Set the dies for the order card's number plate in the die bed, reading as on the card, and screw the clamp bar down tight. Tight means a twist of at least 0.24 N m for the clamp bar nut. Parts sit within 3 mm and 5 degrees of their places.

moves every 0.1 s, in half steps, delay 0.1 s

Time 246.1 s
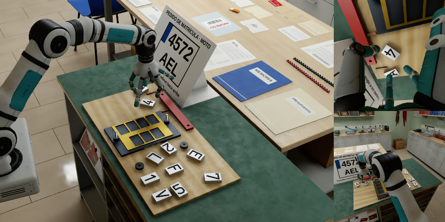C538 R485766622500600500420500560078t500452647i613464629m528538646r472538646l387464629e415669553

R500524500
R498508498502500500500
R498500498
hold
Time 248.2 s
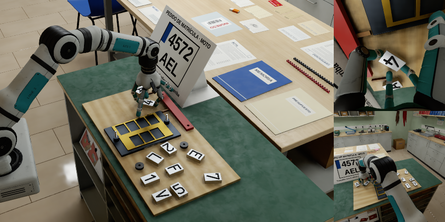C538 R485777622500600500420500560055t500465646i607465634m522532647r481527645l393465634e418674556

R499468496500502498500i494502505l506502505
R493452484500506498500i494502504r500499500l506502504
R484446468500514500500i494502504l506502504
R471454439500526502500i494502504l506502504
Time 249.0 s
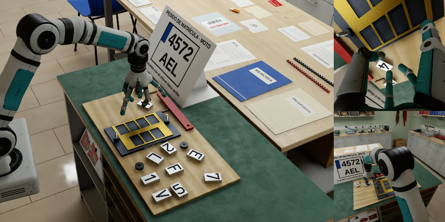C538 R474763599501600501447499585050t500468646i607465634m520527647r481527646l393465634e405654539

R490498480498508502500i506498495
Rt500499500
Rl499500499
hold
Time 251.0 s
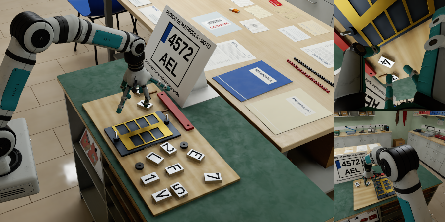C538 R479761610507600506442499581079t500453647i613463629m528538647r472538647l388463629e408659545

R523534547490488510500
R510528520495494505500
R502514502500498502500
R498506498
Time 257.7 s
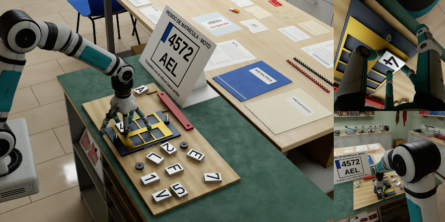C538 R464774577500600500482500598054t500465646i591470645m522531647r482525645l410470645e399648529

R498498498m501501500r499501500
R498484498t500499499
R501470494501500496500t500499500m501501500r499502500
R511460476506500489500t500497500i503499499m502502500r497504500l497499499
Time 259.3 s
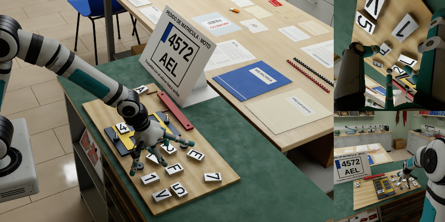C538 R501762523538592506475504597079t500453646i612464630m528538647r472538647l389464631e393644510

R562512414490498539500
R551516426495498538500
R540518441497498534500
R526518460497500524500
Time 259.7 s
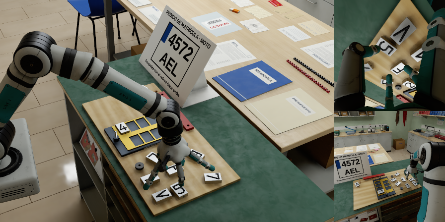C538 R515766504506600501472501596079t500453646i612464630m528538647r472538647l389464631e420657506

R515518476500500512500
R506512489501500504500
hold
R498500502498500500500
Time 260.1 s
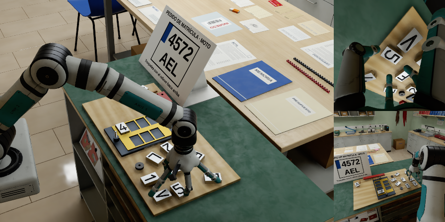C538 R517769501500600501472499596079t500453646i612464630m528538647r472538647l389464631e425661504

hold
hold
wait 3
R498500502
hold
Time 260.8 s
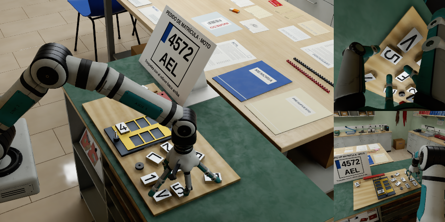C538 R517769501500600500472500596079t500453646i612464630m528538647r472538647l389464631e425661505

hold
hold
R500514502t500503500m498497500r502497500l498500498
R501528504500502500500t500506500m496494500r504494500
R499534504t500509500m494492500r506492500
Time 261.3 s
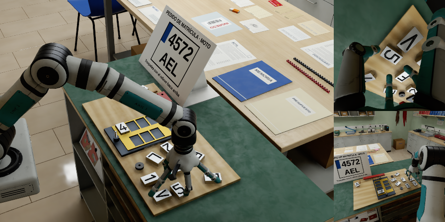C538 R517772502500600500472500596076t500454646i612464630m527537647r473537647l389464631e427662505

R498530500t500510500r504495500
R498518500t500503499m498497499r502497499l498499498
Rt500505498i497501503m496495498r504495498l501500501
Rt500505498i493502506m496494498r504495498l505501504
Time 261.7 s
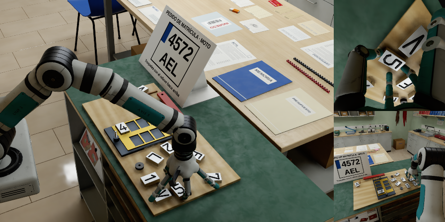C538 R517777502500600500473500596060t500462646i612464630m523531647r478530646l390464632e428664505

Ri492502507l506502505
Ri493502506l506502505
Ri494502504l506502504
Rt500505499
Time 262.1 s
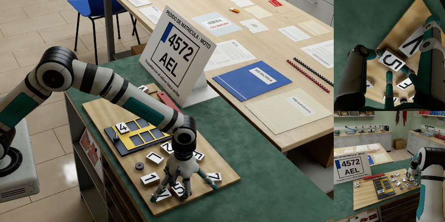C538 R517777502500600500473500596055t500464646i604466637m521531646r481526645l396466637e428664505

R498496498l503501502
R498484500l505502503
R498470502i501500499m497493498r501499500l506502504
R495456507
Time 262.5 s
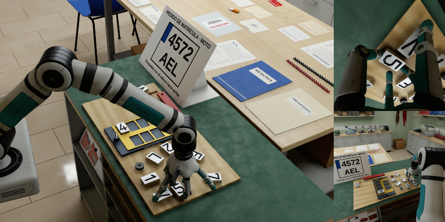C538 R517775502500600500473500596054t500464646i597469642m521531646r481526645l402468641e427662505

R488450518
R472450548502502500500
R456456577502504500500
R449464594
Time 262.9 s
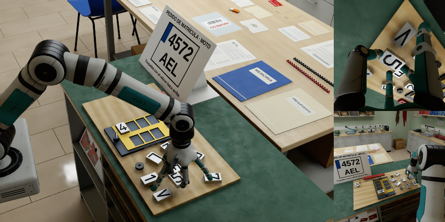C538 R513765510500600500474500597054t500464646i596469643m521531646r482525645l406469643e419656509

R446474599500502500500
R444482601500504500500
R443488603
R443492603502502502500
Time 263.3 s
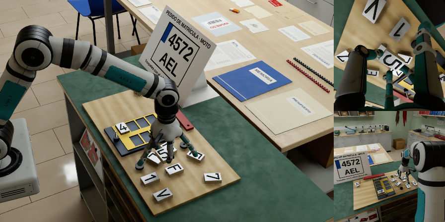C538 R500760532501600500477500597054t500464646i596469643m521531646r482525645l406469643e409651516

R443494603502502502500
R442498601500504500500
R442502601i504498497m498493498
R444506601502502500500
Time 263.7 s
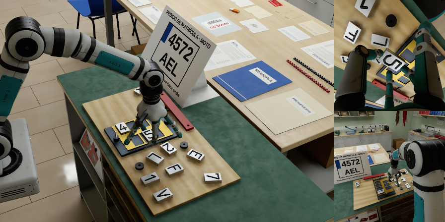C538 R487760555501600499479501598054t500464646i596469643m521531646r482525645l406469643e403649522

R446512599
R450520588502502502500
R459524574502504500500
R472524548502502500500
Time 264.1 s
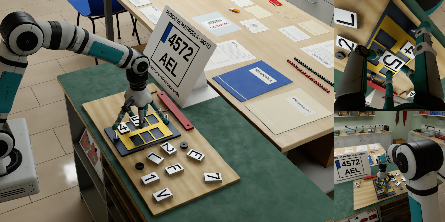C538 R476763576500600499480501598054t500464646i596469643m522530646r482525645l406469643e402650529

R485522524
R495514507
R498504500
hold
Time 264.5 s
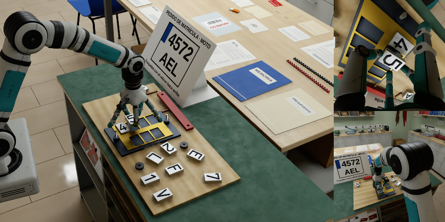C538 R473768582500600500481500598054t500464646i596469643m522530646r482525645l406469643e403651531

hold
hold
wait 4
R499498496
hold
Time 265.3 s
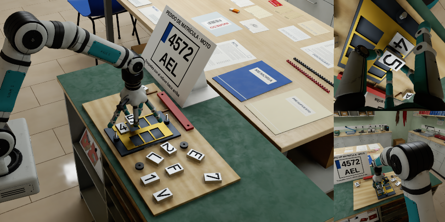C538 R473768582500600500481500598054t500464646i596469643m522530646r482525645l406469643e403651531

hold
hold
R500506498496500499500
R500514498494500499500
R500518500492500500500
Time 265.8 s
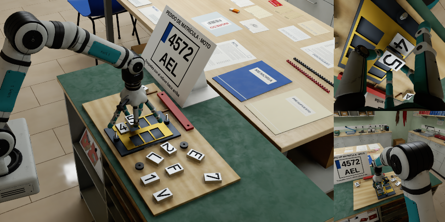C538 R473769581500600498481502598054t500464646i596469643m522530646r482525645l406469643e404651533

R500516500492500500500
R498512500
R498510498
R498504500504500501500
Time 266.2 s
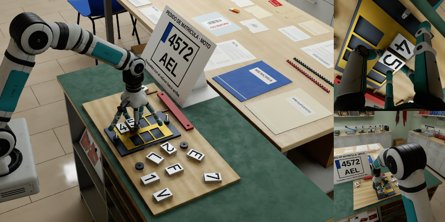C538 R473773582500600494481506598054t500464646i596469643m522530646r482525645l406469643e405653535

R497502504506500503500
R498502502506500503500
R502502498506502503500
hold
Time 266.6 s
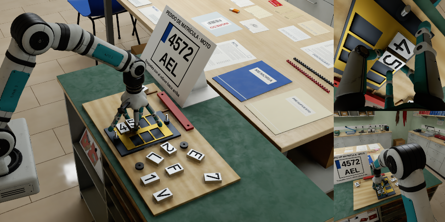C538 R473774583498600497481502598054t500464646i596469643m522530646r482525645l406469643e406653534

R505500497502500498500
R501500496503500496500
R495500493503500494500
hold
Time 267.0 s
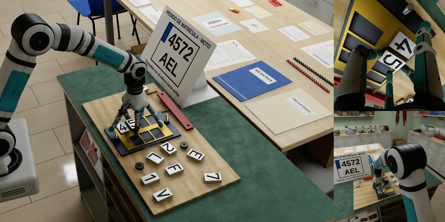C538 R473774582499600500481500598054t500464646i596469643m522530646r482525645l406469643e406653533

hold
hold
Rt500503499i502499499m499496499
R498502498t500501500i501500500m499500500
Rt500499500m500501500r500501500
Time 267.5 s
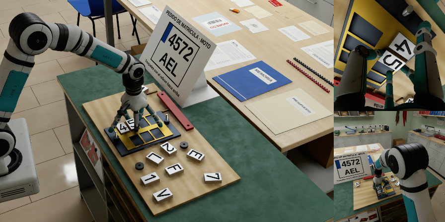C538 R473774582500600500481500598054t500464646i596468642m522531646r482525645l406469643e405653533

R498500498m501501500r499501500
R498486498t500498500m501501500r499502500
R498468500500504498500t500498500i502499499m501501500r498502500l499500499
R500452510506524491500t500495500i504498497m503504500r496505500l497499498
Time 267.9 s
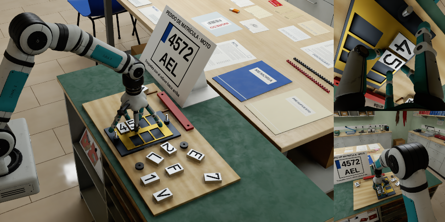C538 R473772582500600500482500598057t500462646i595469643m522532646r481526645l406469643e404652532

R500448522515546485500t500492500i510497493m505507500r493510501l489496493
R500458533524564482500t500492500r493510501l488496491
R501468539530576481500i508498494m503503500r494507501l488496490
R500478541536580485500i506498495r497504501l492498493
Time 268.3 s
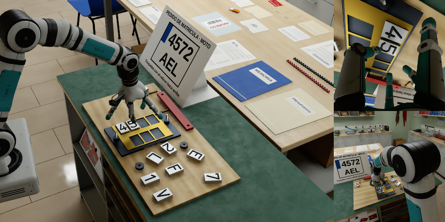C538 R474763589514598511520487597075t500454646i604466637m527538646r475536645l396466637e395647528

R500482541541580490500l492497493
R502486541544578496500
R502488541544576503500i504499497l496499496
R502492543543576508500i504499497l497499497
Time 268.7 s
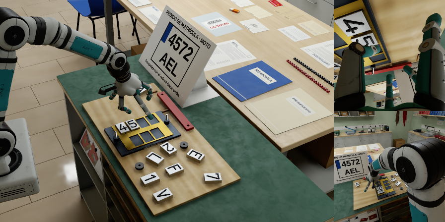C538 R475759599531591526569460560078t500452646i607465635m528538646r473538646l389464631e391645527

R502494543544574513500i504499496
R502494543544572517500i504499496
R502494543542574525500
R503496545541576530500
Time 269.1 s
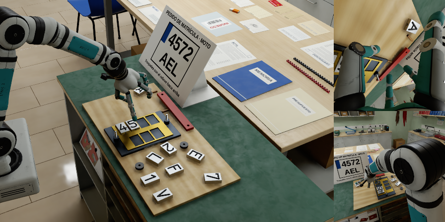C538 R475758609538586535592460498078t500452646i609465633m528538646r473538646l387463629e392646530

R505498548536576536500
R505500546529574538500
R504502544523574541500
R504502544518574542500
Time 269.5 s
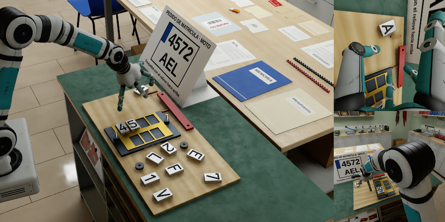C538 R476758620534587535580492440078t500452646i609465632m528538646r473538646l387463629e396650537

R505502546512574543500
R505506546506576542500
R505510546498580542500
R505512546492582541500
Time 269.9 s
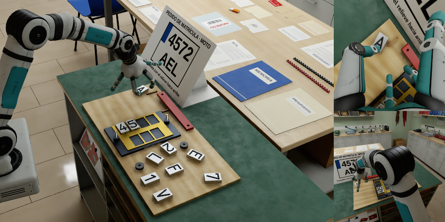C538 R477760631521595523531516406078t500452646i610465632m528538646r473538646l387463629e404659548

R505518546487580536500
R504524542482574531500
R502528529483556523500
R501528516489534512500
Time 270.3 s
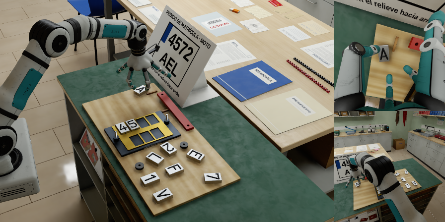C538 R478765640503600504470504405078t500452646i610465632m528538646r473538646l387463629e414677563

R501518506495518505500
R500508500
hold
R498498498
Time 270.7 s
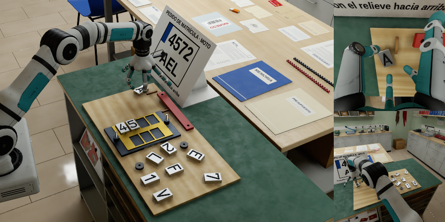C538 R478769642499600499459499409078t500452646i610465632m528538646r473538646l387463629e416681565

hold
hold
R498512498t500501500m499499500r501499500
R499526496t500505500m497496500r503496500
R499532496t500508500m495493500r505493500
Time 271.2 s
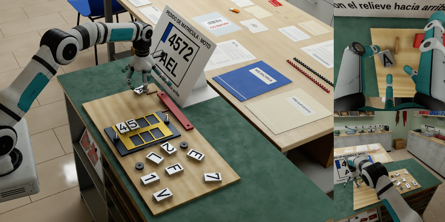C538 R478771642500600500459499409077t500453646i610465632m527538646r473538646l387463629e416682565

R500526498t500510500m494492500r506491500
R498514498t500501500m500499500r500499500
Rt500503499i501499499m498498499r502497499l503501503
Rt500506499i498500502m497496499r503495499l506502505
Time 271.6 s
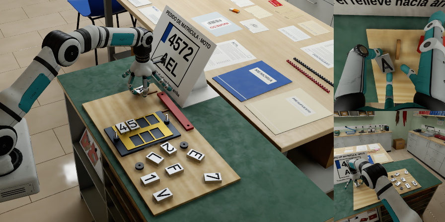C538 R478776642499600500459499409063t500460646i610465632m523532646r477532646l387463629e417683566

R498498498t500507499i495501504r504495499l506502505
Rt500505499i493502505l506502505
Rt500505499i494502505m498497500r503495499l506502505
Ri494502504l506502505
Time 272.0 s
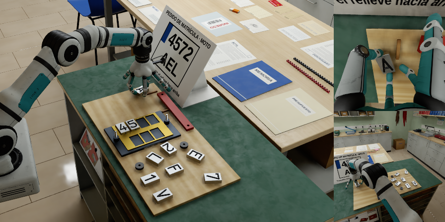C538 R478776642500600500459500409056t500463646i605466636m520528645r479531646l393465634e417683566

R501496496t500505499i494502504r503494499l506502504
R499484496t500506498i496501502r504493498l506502504
R499468496i496501502m499499500l505502503
R498454487500496498500i496502502l505502503
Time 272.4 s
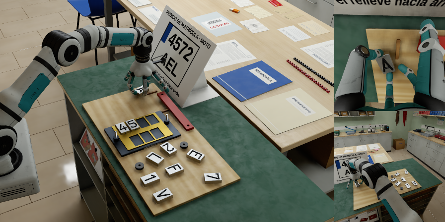C538 R478774641499600500459499409054t500464646i598468641m519526645r479531647l401468640e416682565

R499448473500490498500i495502503r503492498l505502503
R497450440500474500500i495502503l504501502
R498456408500460500500
R497466389500452500500l503501501
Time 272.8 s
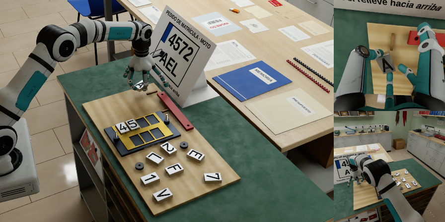C538 R478764632500600500473500404053t500464646i592470644m518525645r479531647l407470643e413670556

R496476383500448502500
R495484379500446502500i499500500l502501501
R495490379500446500500
R495494379498446500500
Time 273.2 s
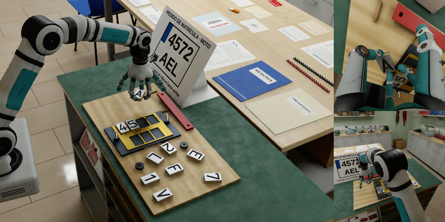C538 R478760606500600501513501401053t500464646i590471645m518525645r479531647l409471644e407656541

R497498379498446500500
R497504379500446502500
R497510381500448502500
R497516391498454500500
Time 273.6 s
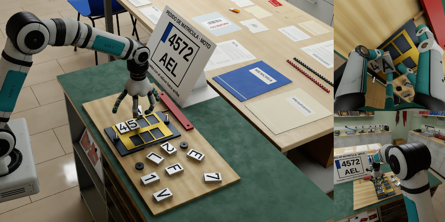C538 R478761580500600501552501414053t500464646i590471645m518525645r479531647l410471645e402650528

R497520410498460500500
R497524440498472500500
R498524467498486500500
R499514485
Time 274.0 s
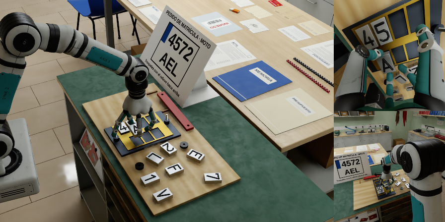C538 R477766563500600500572500431053t500464646i590471645m518525645r479531647l410471645e401648524

R499504494
R498500498500500500500
hold
hold
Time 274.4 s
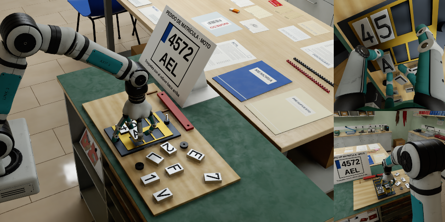C538 R477768562500600500573500432053t500464646i590471645m518525645r479531647l410471645e402648524

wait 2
R500510498503500505500
R501520496507500507500t500505499r503491497
R501520496505500507500
R498514498
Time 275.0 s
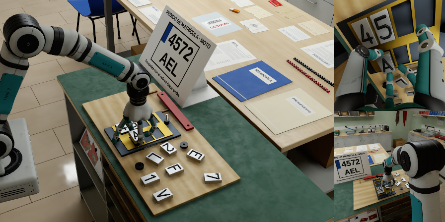C538 R478771562496600502573504431053t500464646i590471645m518525645r479530647l410471645e405650525

R499508496498500500500
R502502492494500497500
R503504494494498497500
R502502500496500497500
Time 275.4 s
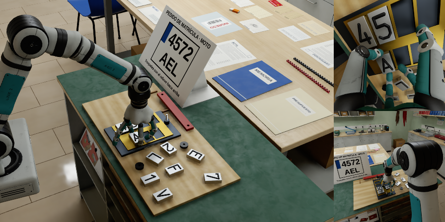C538 R478773561497600500573503432053t500463647i590471645m518525645r479529646l410471645e406651525

R502500502496500497500
R502500502
R498500500503500496500
R494500497503500494500
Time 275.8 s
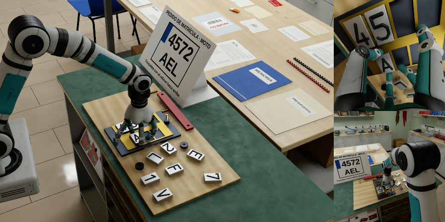C538 R478773562498600498573500432053t500463647i590471645m518525645r478529646l410471645e406651526

hold
R496498497
hold
hold
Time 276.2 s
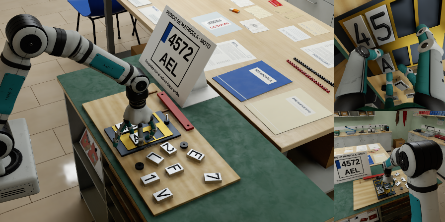C538 R478774562500600499573499432053t500463647i590471645m518525645r479530646l410471645e405650525

R498500498t500505499r502495499
Rt500502500r501498500
Rt500499500r500500499
R498498498m501501500r500500499
R498486498t500498500r499500500
R503470496502500498500m501502500r499500500
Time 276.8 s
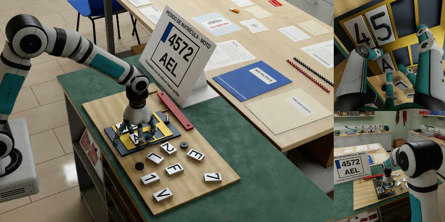C538 R478773562500600499573500432056t500462647i590471645m518525645r478531646l410471645e404650525

R515458485506496489500t500497500i501500499m502504500r498502500l499500499
R530456469508492479500t500494500i512496493m506508501r496505500l488496493
R545464458510488469500t500491500i513496492m508511501r494508500l484495491
R557476450510486461500i513496492m507509501r496506500l485495490
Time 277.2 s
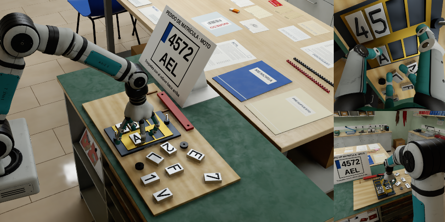C538 R483765558511599505576495435066t500458647i596469641m522531646r475534647l404469641e398646520

R566482442506486456500i511497492r498503500l489496491
R576486435502484458500i509497493l492497493
R583490431495482462500i507498494
R590494428490482469500
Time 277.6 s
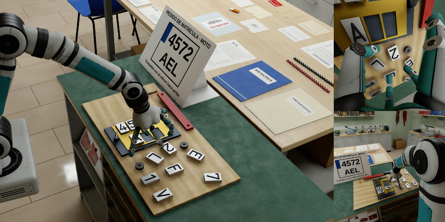C538 R500761546539591512578473444079t500452647i609465632m527538646r472538647l389464631e397645515

R594496425485482485500l499500499
R596500425480484500500i501499499
R593504429480484517500
R586506433482484529500
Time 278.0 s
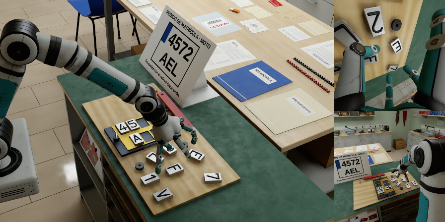C538 R521761530544590507583462459079t500452647i612463629m527538646r472538647l388464630e412652513

R574508443487486534500
R562510453491488535500
R552510461493488533500
R545514466496490530500
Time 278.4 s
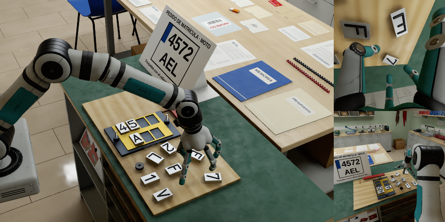C538 R537764518518598502594483472079t500452647i613463629m527538646r472538647l388464629e433668511

R536518470497492526500
R524520480499494518500
R512518490498498510500
R503510496
